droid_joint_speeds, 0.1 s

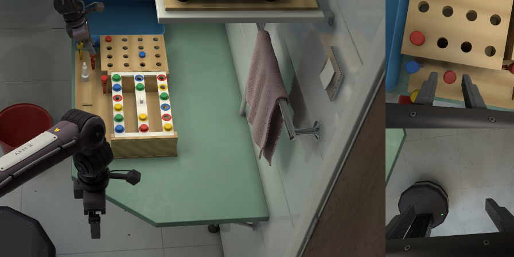R joints 140 61 -133 117 -82 20 138, 419 -308 1063, 0 0 -100, 0 -100 0, 110. L joints 71 96 -100 107 -42 -12 102, 401 486 853, 34 4 -94, 11 -99 -1, 37. Torso joints 758. Base. Camera 446 -1114 2317, 14 64 -76, 99 -10 9

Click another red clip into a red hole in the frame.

[0.00, -0.01, 0.00, -0.01, 0.00, 0.00, 0.00, 0.00, -0.18, -0.17, -0.15, -0.13, 0.33, -0.05, -0.02, 0.66, -0.001, 0.000, 0.000, 0.00]
